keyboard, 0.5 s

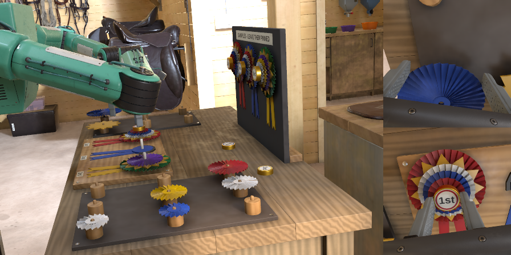R -200 328 1436, 0 100 -1, 24 -1 -97, 37. L -322 343 1729, 0 100 0, -10 0 -100, 104. Base. Camera 1281, -2 24 97, 100 8 0

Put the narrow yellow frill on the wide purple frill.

R> r3 z9 L> a1 x7
